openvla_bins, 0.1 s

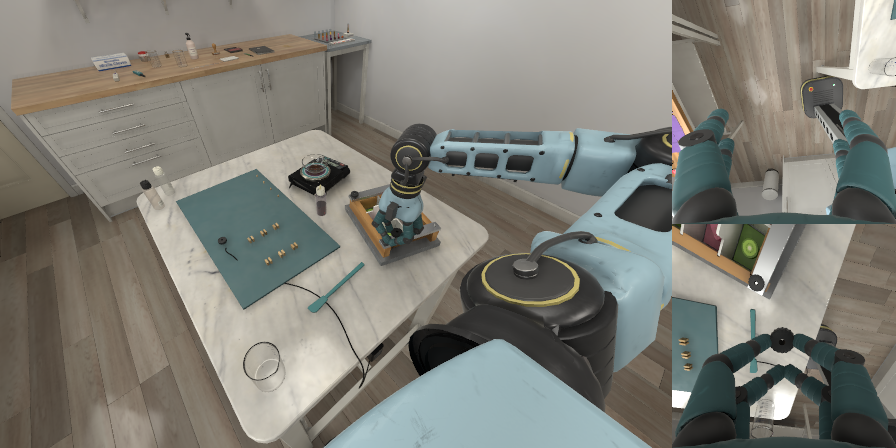R 132 28 613, -1 71 71, 79 44 -43, 19, tips 18 -19 131, 19 16 130, -19 6 127, -19 -5 127. L -480 203 51, 0 70 71, 85 -38 37, 112, tips 19 66 131, 19 -66 131, -19 -66 131, -19 66 131. Base. Head -43 46. Camera 654, 0 -70 -71

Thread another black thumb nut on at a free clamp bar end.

138 122 134 127 107 107 9 128 128 128 128 128 128 128 128 128 128 128 128 128 128 128 128 128 128 255 128 128 128 128 128 128 128 128 128 128 128 128 128 128 128 128 128
